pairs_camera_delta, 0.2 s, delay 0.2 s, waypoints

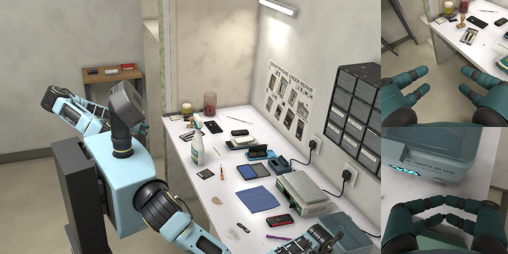R 500 493 1247, 40 63 66, 54 42 -73, 0, tips 19 -7 109, 19 7 108, -19 10 109, -19 -10 109. L -262 15 1802, 31 23 92, 91 21 -35, 53, tips 19 34 117, 19 -34 117, -19 -35 117, -19 34 117. Base. Camera 1087, 0 -87 -50

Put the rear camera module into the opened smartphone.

R: position x=-60 y=-79 z=+44 rotation rx=+0.4 ry=-11.2 rz=-6.3 thumb thumb_x=+0 thumb_y=+1 thumb_z=+0 index index_x=+0 index_y=-1 index_z=-1 middle middle_x=+0 middle_y=-2 middle_z=-1 ring ring_x=+0 ring_y=+3 ring_z=-1 | L: position x=+0 y=+0 z=+1 grip=-1 thumb thumb_x=+0 thumb_y=+0 thumb_z=+0 index index_x=+0 index_y=+0 index_z=+0 middle middle_x=+0 middle_y=+0 middle_z=+0 ring ring_x=+0 ring_y=+0 ring_z=+0 | base forward=+0 left=+0 turn_left=+0.0
